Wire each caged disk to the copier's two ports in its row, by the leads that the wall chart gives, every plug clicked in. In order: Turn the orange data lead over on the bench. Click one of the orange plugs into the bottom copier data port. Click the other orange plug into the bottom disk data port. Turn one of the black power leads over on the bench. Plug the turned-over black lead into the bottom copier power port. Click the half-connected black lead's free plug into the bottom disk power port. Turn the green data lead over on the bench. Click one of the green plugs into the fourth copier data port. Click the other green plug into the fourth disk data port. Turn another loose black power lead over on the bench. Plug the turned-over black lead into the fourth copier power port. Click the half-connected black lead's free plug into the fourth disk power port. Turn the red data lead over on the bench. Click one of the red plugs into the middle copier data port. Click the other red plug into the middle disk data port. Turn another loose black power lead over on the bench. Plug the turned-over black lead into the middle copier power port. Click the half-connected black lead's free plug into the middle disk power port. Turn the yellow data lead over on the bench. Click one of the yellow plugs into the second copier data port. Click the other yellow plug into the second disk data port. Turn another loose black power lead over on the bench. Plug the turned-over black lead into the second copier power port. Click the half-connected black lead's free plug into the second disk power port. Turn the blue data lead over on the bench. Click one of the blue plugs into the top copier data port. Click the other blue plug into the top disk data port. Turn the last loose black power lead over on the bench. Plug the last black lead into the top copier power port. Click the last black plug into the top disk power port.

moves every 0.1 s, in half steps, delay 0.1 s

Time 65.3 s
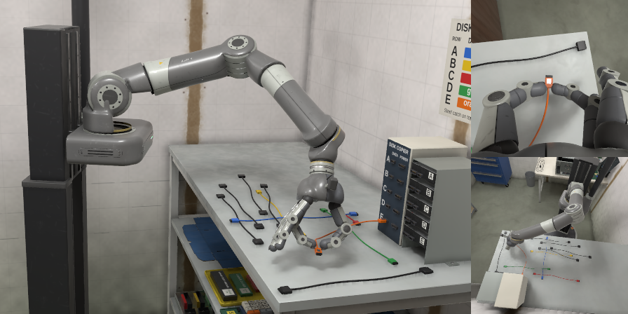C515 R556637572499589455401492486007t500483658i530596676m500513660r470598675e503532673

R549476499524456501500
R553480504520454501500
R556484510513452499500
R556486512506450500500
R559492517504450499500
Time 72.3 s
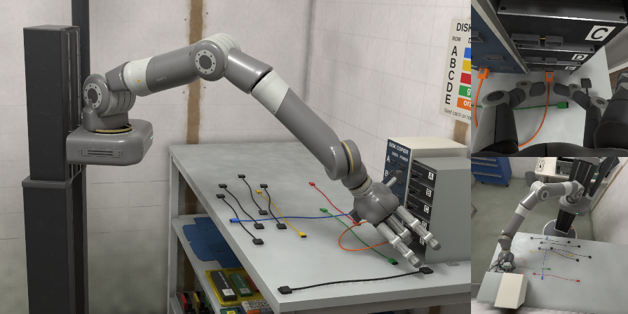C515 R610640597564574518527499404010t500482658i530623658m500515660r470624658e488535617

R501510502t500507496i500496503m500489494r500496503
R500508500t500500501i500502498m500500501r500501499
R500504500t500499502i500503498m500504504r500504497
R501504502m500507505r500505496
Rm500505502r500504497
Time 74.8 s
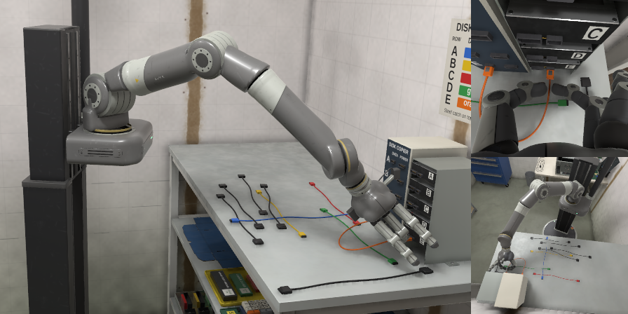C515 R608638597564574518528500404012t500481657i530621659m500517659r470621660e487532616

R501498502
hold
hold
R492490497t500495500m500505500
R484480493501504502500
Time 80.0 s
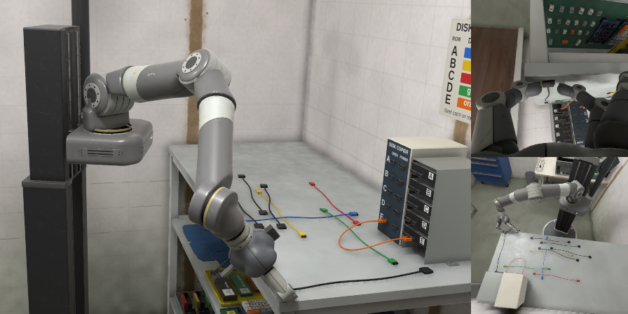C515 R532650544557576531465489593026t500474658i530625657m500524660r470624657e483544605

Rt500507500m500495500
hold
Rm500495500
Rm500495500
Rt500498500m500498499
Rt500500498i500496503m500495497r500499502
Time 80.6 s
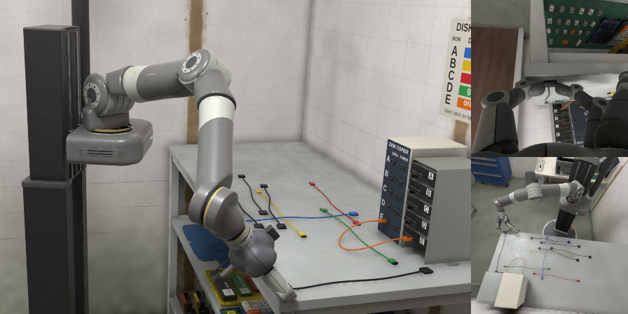C515 R532650544557576531465489593017t500480658i530625657m500520661r470624657e483544605

Rt500501498i500493506m500494496r500495504
Ri500492506r500493506
Rt500504499i500492506m500495498r500491508
Ri500492506r500492506
Ri500492505r500494504
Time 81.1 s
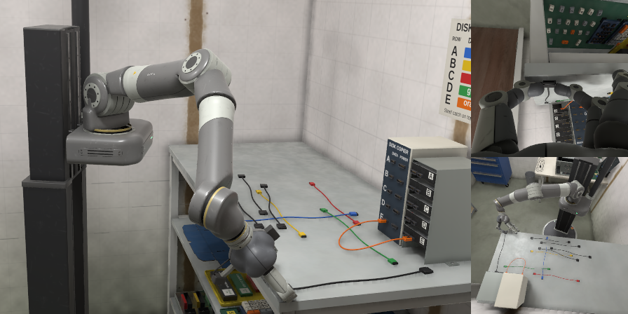C515 R532650544557576531465489593017t500479658i530615664m500519660r470614666e483544605

Ri500492505
Rt500503498i500492505r500495503
R502496499499498503500i500492505r500494503
R502484499497496503500
R503464501495490509500i500492505r500494503
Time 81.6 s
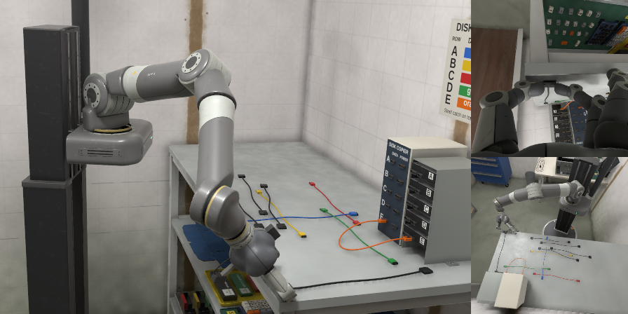C515 R532649543555577531464489592017t500479658i530607669m500519660r470604672e483543605

R503440501492482516500i500492505r500494503
R506418500487474520500i500492504r500494503
R509402501483468526500i500492504r500495502
R510392503478464531500r500496502
R508390503476462531500
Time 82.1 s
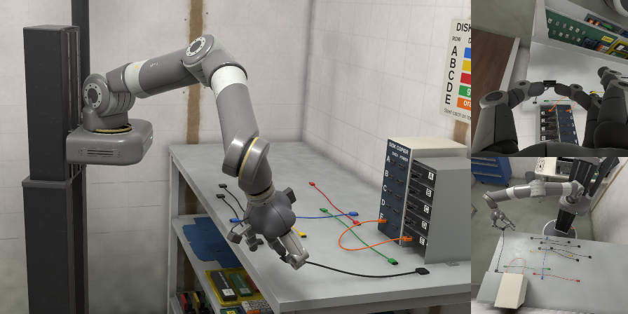C515 R533626544530591530444492582017t500479658i530596676m500519660r470596676e486534613

R508390503475462529500
R508390503474462526500
R509390505471462525500
R507390506469462524500
R507390508468462522500
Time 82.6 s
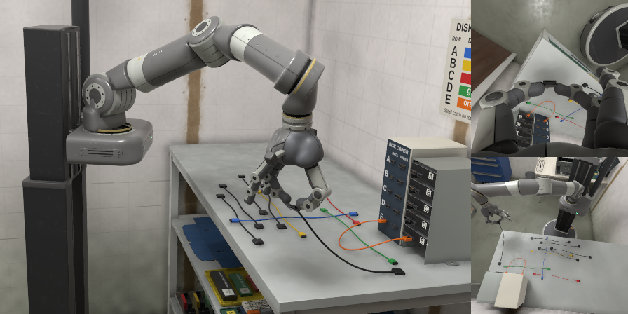C515 R534596544500600509420495559016t500479658i530595676m500519660r470595677e488523625

R505392507466462518500
R512396508466462516500
R522404513465462514500
R541418520464462512500
R564434530463462509500e514484587
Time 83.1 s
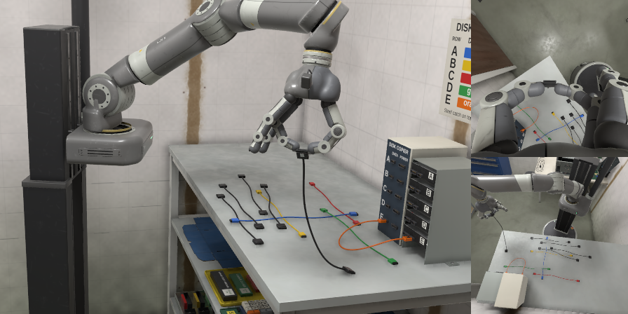C515 R538571546490597477405497531016t500479658i530595676m500519660r470595677e488513640

R579446535461462505500
R584458537460462503500
R581464534461464501500
R578468533464464497500
R568468531471472497500
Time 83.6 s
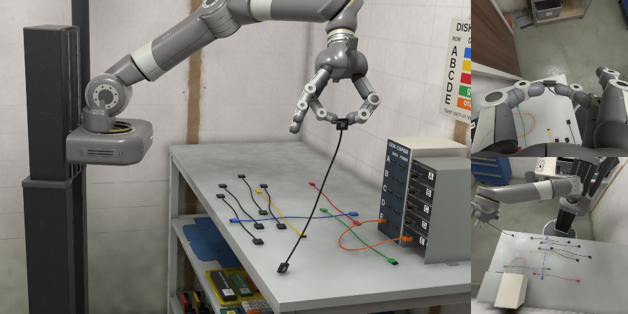C515 R562557555503581441400499493016t500479658i530595676m500519660r470595677e490509666

R556464527481482497500
R536468526490490497500
R508478531495496498500
R485486536
R472494537
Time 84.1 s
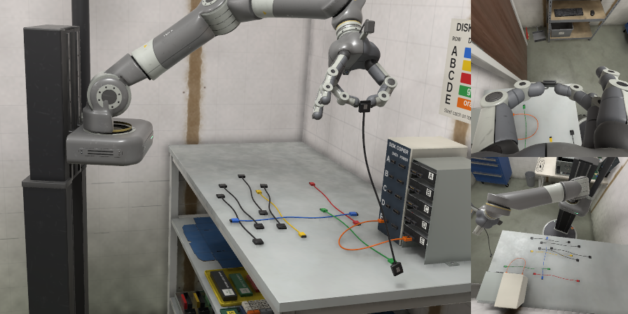C515 R569550562511574434401500484016t500479658i530595676m500519660r470595677e489508673

R468500532
R469502530
R469498530
R469498530
R468500532
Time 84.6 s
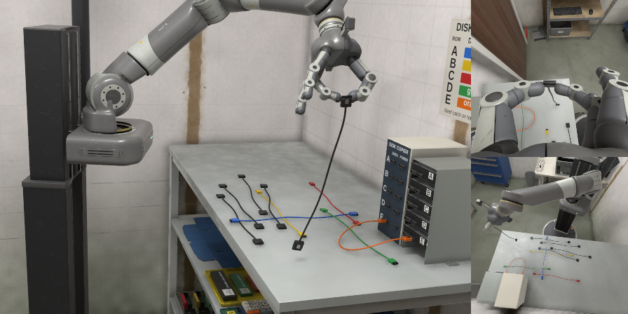C515 R561550571511574434401500484016t500479658i530595676m500519660r470595677e482502684

R466502538
R472502531
hold
R498502501
hold
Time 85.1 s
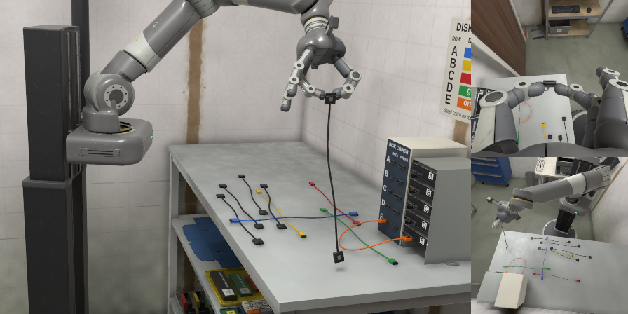C515 R554550578511574434401500484016t500479658i530595676m500519660r470595677e475498692

hold
hold
R484510524i500501500m500495498r500501499
R468522550i500504498m500496499r500504498
R464528566t500502499i500506497r500507497
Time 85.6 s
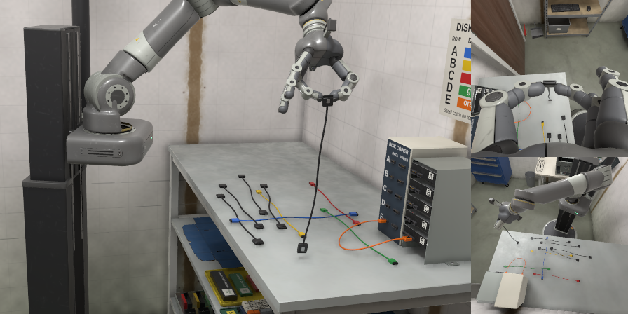C515 R552552581511574434401500484017t500479658i530596676m500519660r470595676e474497694

R470532570498502501500i500508496m500497499r500508496
R472536576496506501500i500508496r500507496
R472536587494508502500i500507496r500507496
R474536595490510502500i500505497r500506496e474538586
R477540593487512501500t500501499i500505497r500505497
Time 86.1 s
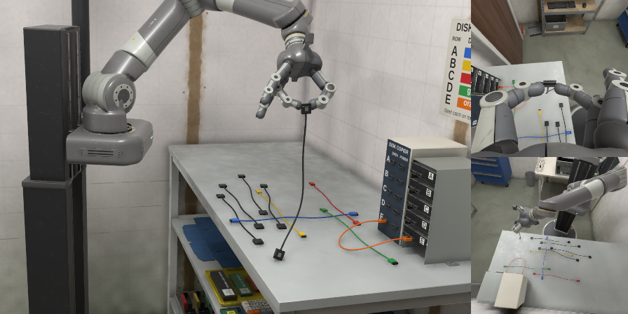C515 R543561603509572431401500488016t500479658i530606670m500519660r470606671e464499713

R485546590488514503500r500504498
R488552589488514503500i500503498r500503498
R493562585488514503500
R495570579488514503500i500502499r500501499
R502576575488514503500e503582550
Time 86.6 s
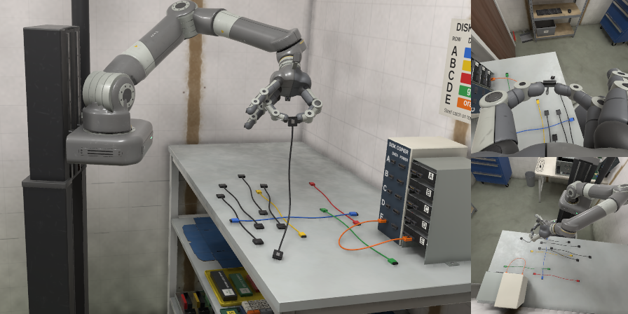C515 R539575628499563422400499500017t500479658i530611668m500519660r470611667e460517736

R503582572489512504500i500501499
R506584569489512504500
R509586565490512502500
R510588563490512502500
R511588560489512504500
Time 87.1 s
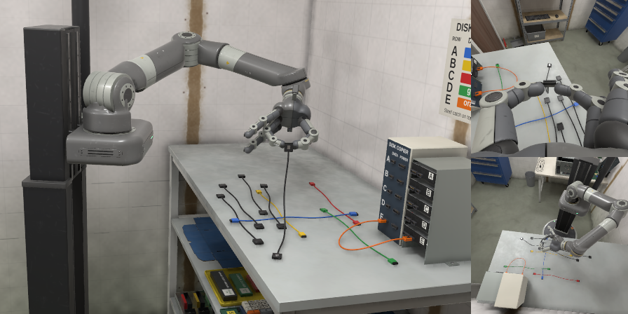C515 R541600649488552416401497513017t500479658i530612666m500519660r470612667e462546749

R514590557489512504500
R517592553491512504500
R516592550491512504500
R515588548491512504500
R516580545493512503500e527584476
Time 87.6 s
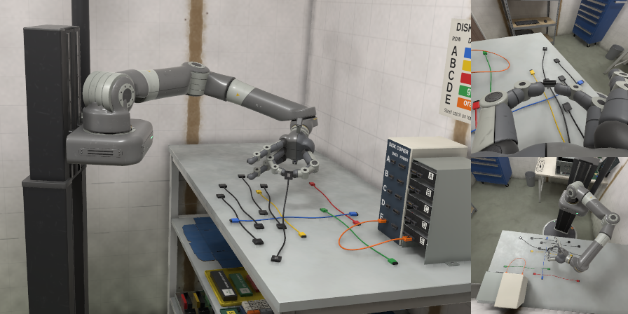C515 R544625664475542413403496525017t500479658i530612666m500519660r470612667e469570747

R516570539493510505500
R516562534495506504500
R515552531498504501500
R512538523500502500500
R509524516t500501500m500498499
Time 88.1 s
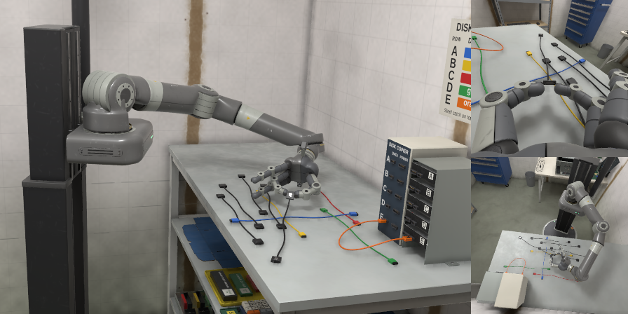C515 R548641673469537412405495531017t500479658i530612666m500519660r470612667e476585740

R503512507m500499500
Rt500499500m500501500
Rt500498500m500502500
hold
Ri500503498m500502500r500504497
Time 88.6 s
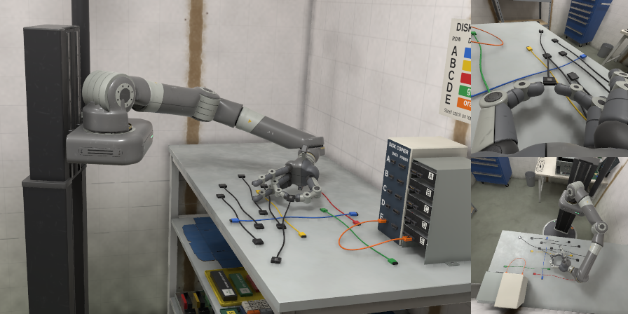C515 R548643674469537412405495531019t500478658i530612666m500520660r470612667e476585739

R501500502i500506496r500507495
R504500511i500507495r500507495
R509498522i500507494r500507495
R512484530i500506495r500506495
R510470530t500497500m500502499
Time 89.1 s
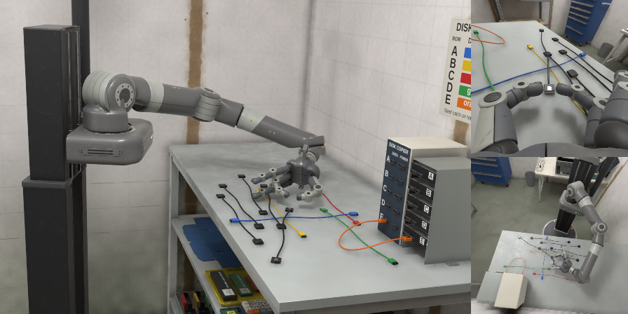C515 R550642679470537412405495531021t500477658i530621660m500521661r470622659e477585739

R508462525i500503497r500502498
R507462517m500502500r500504496
R503476507i500501499
hold
R499500498
